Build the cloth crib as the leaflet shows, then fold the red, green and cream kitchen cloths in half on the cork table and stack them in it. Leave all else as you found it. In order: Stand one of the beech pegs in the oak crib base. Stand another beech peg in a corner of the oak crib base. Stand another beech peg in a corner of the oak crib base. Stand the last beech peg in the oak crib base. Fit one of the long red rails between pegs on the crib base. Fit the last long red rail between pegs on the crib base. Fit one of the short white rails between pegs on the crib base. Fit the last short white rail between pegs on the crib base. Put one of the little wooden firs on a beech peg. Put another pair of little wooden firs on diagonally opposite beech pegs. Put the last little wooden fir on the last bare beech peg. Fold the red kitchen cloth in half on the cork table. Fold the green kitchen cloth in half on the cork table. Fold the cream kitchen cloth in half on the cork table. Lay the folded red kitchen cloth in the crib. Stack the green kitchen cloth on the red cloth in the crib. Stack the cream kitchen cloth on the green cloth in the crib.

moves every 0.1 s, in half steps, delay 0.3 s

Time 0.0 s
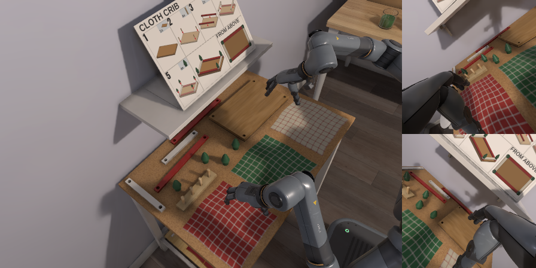C550 R560702449500600500419500558096t517487622i529606624m506607625r482607621e657681473 L518723353499600500582501443096t517513622i529394623m506393625r482393621e577741291

hold
R500500498
R497502492494500503500
R494506482488502505500
R491510469479502508500e504508502
R488510457469502511500e502510502
R485508445461506511500e500514500
R484506433451508512500e500516502
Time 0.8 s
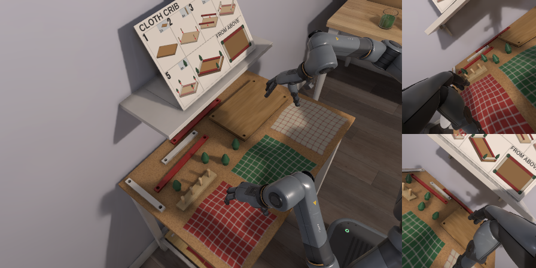C550 R559703447498600494419502559096t517487622i529606624m506607625r482607621e657682473 L518723353499600500582501443096t517513622i529394623m506393625r482393621e577741291

R483502423441510511500e504520504
R485492417429514512500e502526500
R486482413418520509500e506532501
R487466415408524504500e508534501
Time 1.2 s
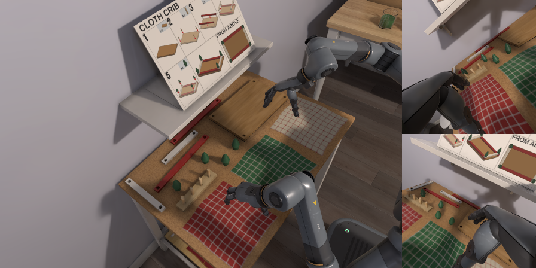C550 R556704435490594469421511560096t517487622i529606623m506607625r482607621e657685473 L518723353500600500582500443096t517513622i529394623m506393625r482393621e577741291

R485452423398528499500e510536501
R485440437389532491500e512538501
R482430459380536482500e512542499
R479422484371538475500e512544497
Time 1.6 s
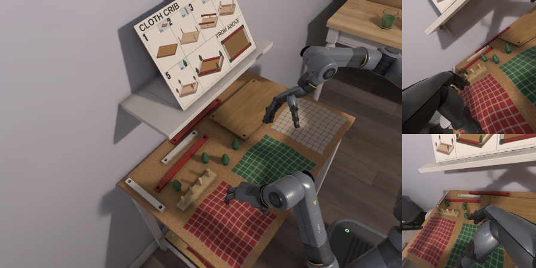C550 R552699415477561425427541556096t517487622i529606623m506607625r482607621e658690473 L518723353499600500582501443096t517513622i529394623m506393625r482393621e577741291

R473424514363538468500e516546497
R466434547356538458500e516548495
R460452578351538451500e515548493
R458470594347536449500e515546493
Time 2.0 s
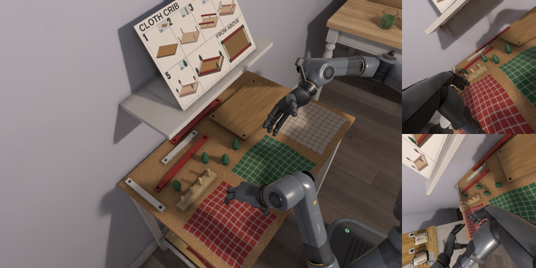C550 R547680405452479415448585509096t517487622i529606623m506607625r482607621e661700473 L518723353499600500582501443096t517513622i529394623m506393625r482393621e577741291

R461480588350532455500e505538490
R467482563362526462500
R472488543375524465500
R476506528381522466500
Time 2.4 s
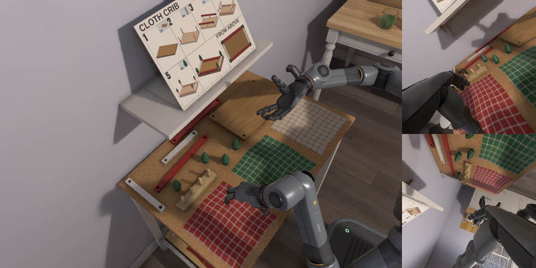C550 R538669421424441473468571438096t517487622i529606623m506607625r482607621e663707472 L518723353499600500582501443096t517513622i529394623m506393625r482393621e577741291

R482528520384520464500
R487552511390520459500
R494568499396520457500e479508488
R501582486402522454500e479506488
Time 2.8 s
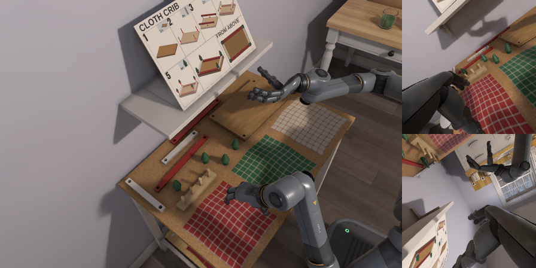C550 R531670435411477540461491408096t517487622i529606623m506607625r482607621e659712469 L518723353499600500582501443096t517513622i529394623m506393625r482393621e577741291

R510588475410522454500e479506488
R521590464417524451500e479506488
R530590455427524450500e481506488
R540586452438524451500e483504487
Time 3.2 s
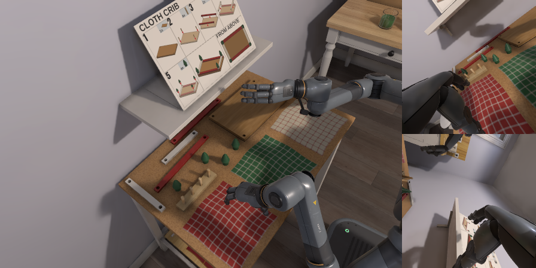C550 R530687434421540547438448441096t517487622i529606623m506607625r482607621e654714466 L518723353499600500582501443096t517513622i529394623m506393625r482393621e577741291

R546580452448524454500e483504487
R550570454456524456500e483504487
R550562456464522457500e483502489
R551552460472520460500e485500491
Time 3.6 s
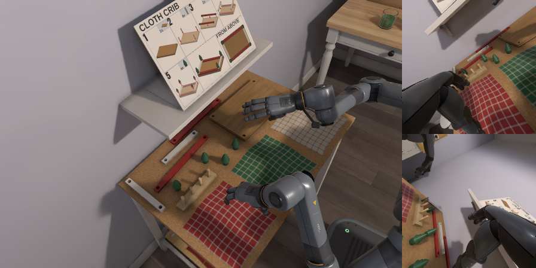C550 R537706426447580528416451478096t517487622i529606623m506607625r482607621e651715464 L518723353499600500582501443096t517513622i529394623m506393625r482393621e577741291

R549544466479518466500e487500491
R546534472483516471500e489500493
R540528476488514475500e492500495
R531520481492510481500
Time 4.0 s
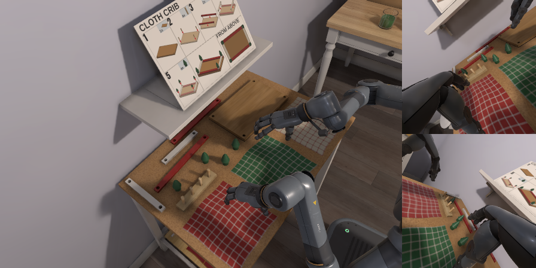C550 R549720415477597510403477504096t517487622i529606623m506607625r482607621e649716462 L518723353500600500582501443096t517513622i529394623m506393625r482393621e577741291

R523514488495506484500
R515508493497504490500
hold
hold
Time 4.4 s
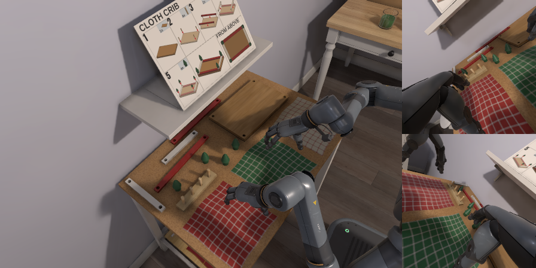C550 R559727409497600501401497516096t517487622i529606623m506607625r482607621e647717460 L518723353499600500582501443096t517513622i529394623m506393625r482393621e577741291

hold
B500500501
B500500506
B500500515
B501500526
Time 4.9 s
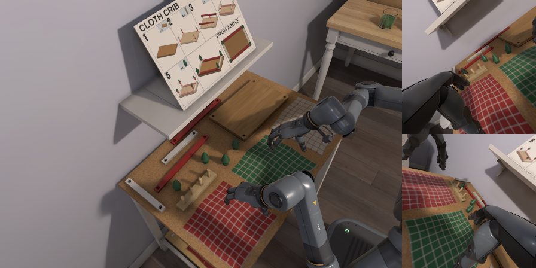C550 R560728409500600500402500518096t517487622i529606623m506607625r482607621e646717460 L518723353499600500582501443096t517513622i529394623m506393625r482393621e577741291

R500500496 L500500496 B501500535
B501500543
B501500551
L502498498 B501500558
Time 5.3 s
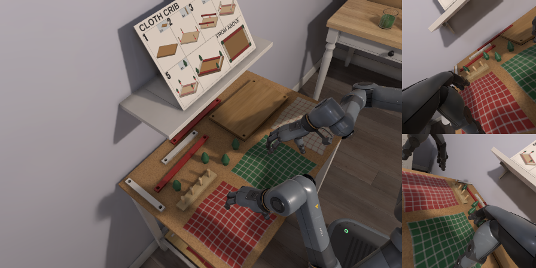C550 R557728403500600500401500513096t517487622i529606623m506607625r482607621e639717458 L518723346499600500585501447096t517513622i529394623m506393625r482393621e580741285

R500500498 B501500564
L500500498 B501500570
B501500575
B502500579
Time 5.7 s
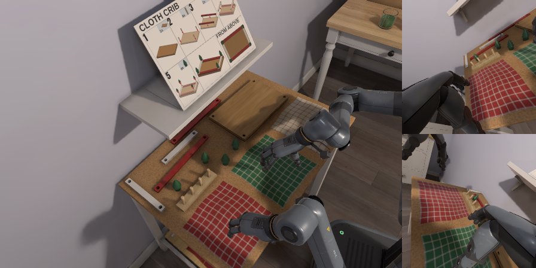C550 R550728385500600500400500497096t517487622i529606623m506607625r482607621e621717451 L520723322499600500592501461096t517513622i529394623m506393625r482393621e592741272

R500498498 L502500498 B502500582
B502500584
B501500584
B501500583
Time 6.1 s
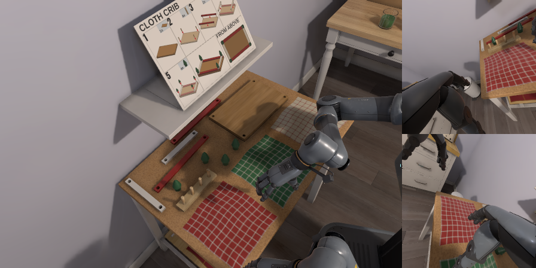C550 R544728361500600500402500478096t517487622i529606623m506607625r482607621e604717442 L527723294499600500598501479096t517513622i529394623m506393625r482393621e605741260

B502500581
B502500579
B501500575
B501500569
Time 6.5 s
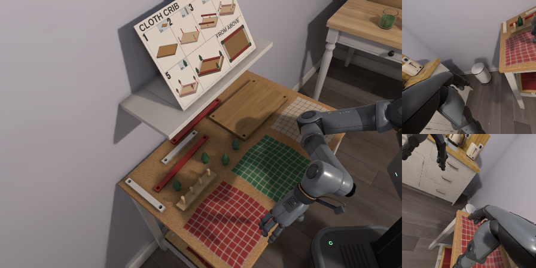C550 R545728326500600500412500452096t517487622i529606623m506607625r482607621e578717417 L547723257499600500600501507096t517513622i529394623m506393625r482393621e634741245

L502498502 B502500563
R500500504 B501500557
L496500502 B501500549
B501500540
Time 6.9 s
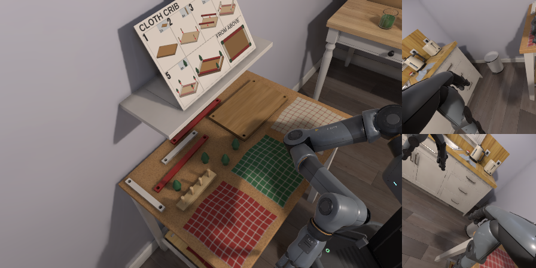C550 R552728300500600500425500434096t517487622i529606623m506607625r482607621e565717397 L569723233499600500596501528096t517513622i529394623m506393625r482393621e656741240

B501500532
R498500502 B500500523
B500500513
R498500502 L498498502 B502500504
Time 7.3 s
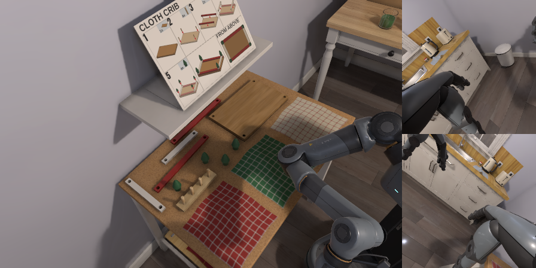C550 R559728286500600500434500425096t517487622i529606623m506607625r482607621e560717386 L584723221499600500592501540096t517513622i529394623m506393625r482393621e667741239

R498500502 B512500500
B527500499
B542500500
B551500500
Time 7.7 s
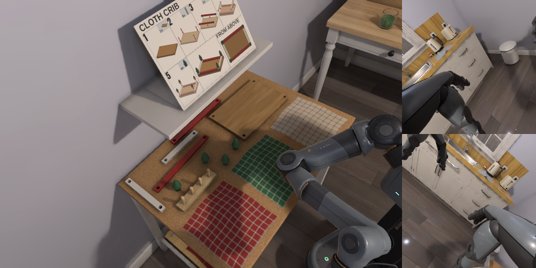C550 R561728281500600500437500422096t517487622i529606623m506607625r482607621e558717381 L590723217499600500590501544096t517513622i529394623m506393625r482393621e672741239

B554500501
B550500501
B541500501
B526500500
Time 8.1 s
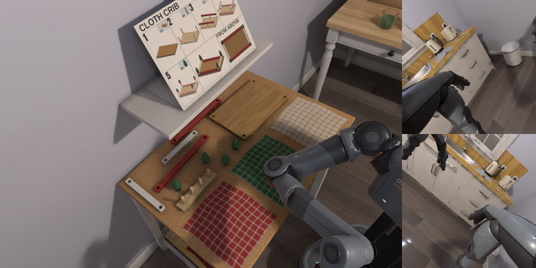C550 R544728273500600500437500422096t517487622i529606623m506607625r482607621e539717372 L572723209500600500590500544096t517513622i529394623m506393625r482393621e652741229

hold
B502500495
B501500486
B503500476
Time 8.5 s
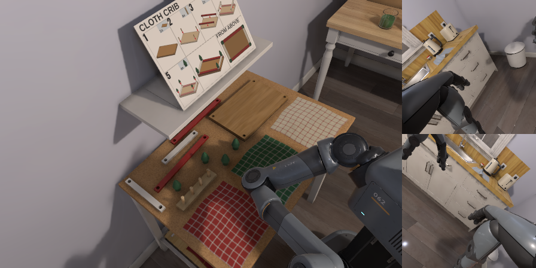C550 R530728266500600500437500422096t517487622i529606623m506607625r482607621e527717366 L558724202500600500590500544096t517513622i529394623m506393625r482393621e642741224

L492504501 B504500467
R494502503 B506500460
B507500453
L500498502 B507500447
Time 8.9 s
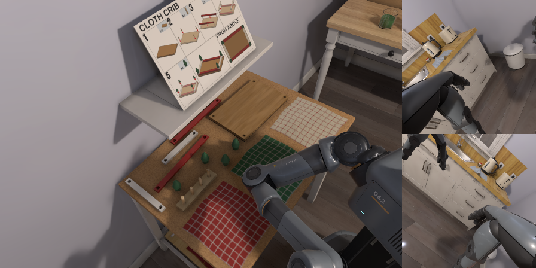C550 R529727269499600500435500424096t517487622i529606623m506607625r482607621e528717369 L555723205499600500591501541096t517513622i529394623m506393625r482393621e638741224

L498500502 B508500441
B510499435
L498500502 B511499430
B511499425
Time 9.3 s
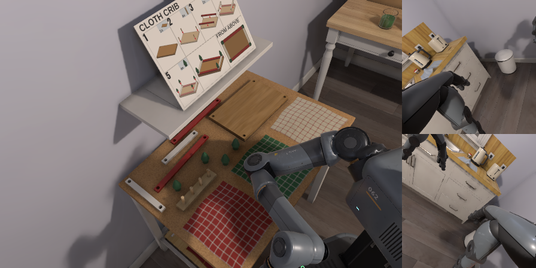C550 R518728284500600500425500434096t517487622i529606623m506607625r482607621e531717383 L536723216499600500596501529096t517513622i529394623m506393625r482393621e620741224

B511499422
R502498502 B512499418
B512499416
B512499415
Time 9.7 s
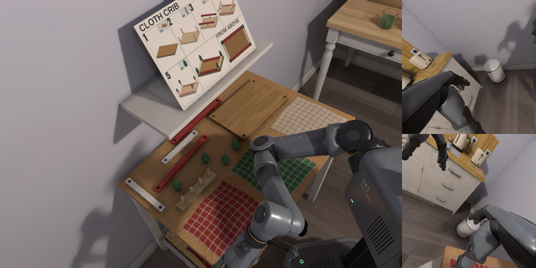C550 R506728307500600500413500450096t517487622i529606623m506607625r482607621e540717402 L509723238500600500600500509096t517513622i529394623m506393625r482393621e594741228

R500500502 B512499416
B512499417
B512499418
B512499420
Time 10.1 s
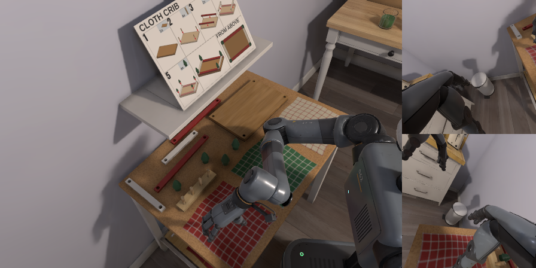C550 R499728339500600500404500473096t517487622i529606623m506607625r482607621e555717422 L485723271500600500599500484096t517513622i529394623m506393625r482393621e565741240

B512499423
B511499428
B510499433
B509499439
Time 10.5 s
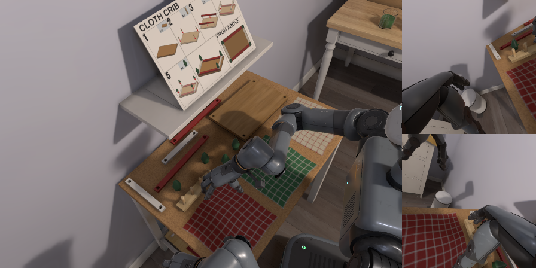C550 R499728371500600500400500497096t517487622i529606623m506607625r482607621e574717438 L470723308500600500592500460096t517513622i529394623m506393625r482393621e539741259

R500500498 B508499445
R500500498 B507499452
B506499459
B505499467
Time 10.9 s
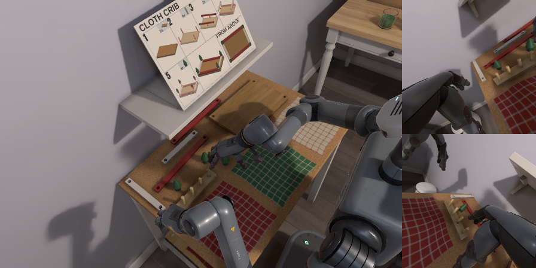C550 R506728396500600500402500518096t517487622i529606623m506607625r482607621e592717447 L464723341500600500582500442096t517513622i529394623m506393625r482393621e522741279

L500498496 B503499475
R500500498 B502499483
R498500496 L500500496 B501499491
hold
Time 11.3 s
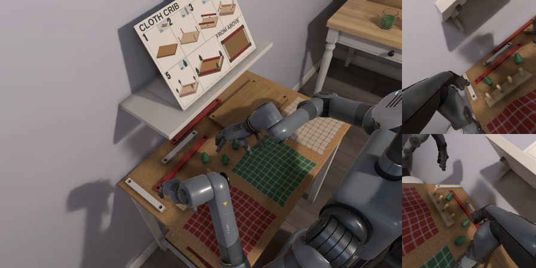C550 R513728413500600500405500531096t517487622i529606623m506607625r482607621e606717451 L464723364500600500573500432096t517513622i529394623m506393625r482393621e512741295

L500500498
hold
R502498500
hold
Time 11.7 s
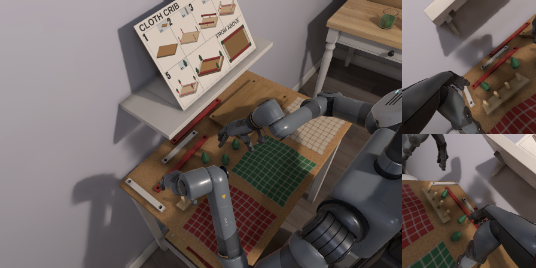C550 R514728415500600500406500533096t517487622i529606623m506607625r482607621e607717451 L464723367500600500572500430096t517513622i529394623m506393625r482393621e511741296

hold
B500500500
hold
Rr501490501
Rr504458495
Rr505437468
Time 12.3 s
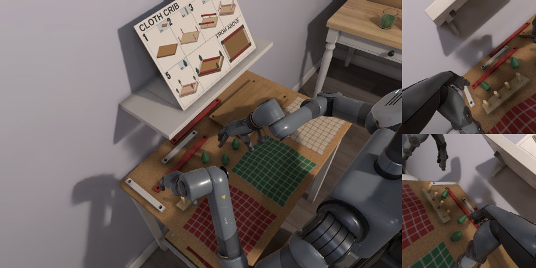C550 R514728415500600500406500533096t517487622i529606623m506607625r482607621e607717451 L464723367500600500572501430096t517513622i529394623m506393625r482393621e512741296

Rr504449449
Rr501477455
hold
Rr500500492
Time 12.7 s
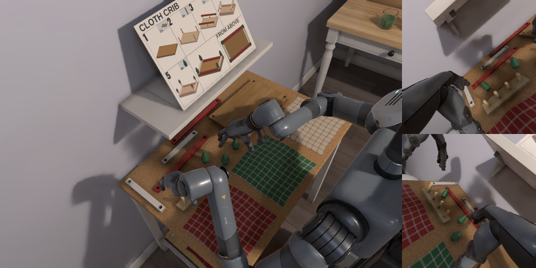C550 R514728415500600500406500533096t517487622i529606623m506607625r487543591e607717451 L464723367500600500572501430096t517513622i529394623m506393625r482393621e512741296

Rm500499500
R496502498t500506502i499494501m500494500 L498500496500502500500
R490504495t500511502i499489501m500488500 L493500489502506502500e502496480
R483506491t500512501i499488501m500488500 L486502477504512502500e507492461
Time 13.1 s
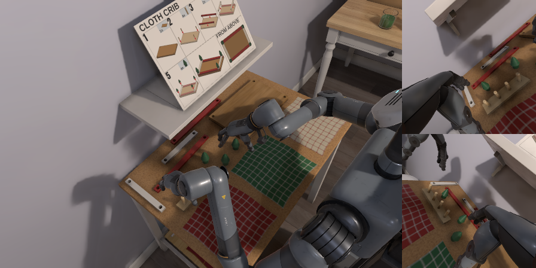C550 R514728415500600500406500533096t517487622i529606623m506607625r487540568e607717451 L464723367500600500572501430096t517513622i529394623m506393625r482393621e512741296

R477508488t500512500i499488500m500488500 L481504469506516503500e511494459
R469512485500502502500t500510500i499488500m500488500 L475504462508520503500
R460518483t500512500i499489500m500488500 L468504455510524503500
R456518482t500513500i499490500m500488500 L466504451510528505500
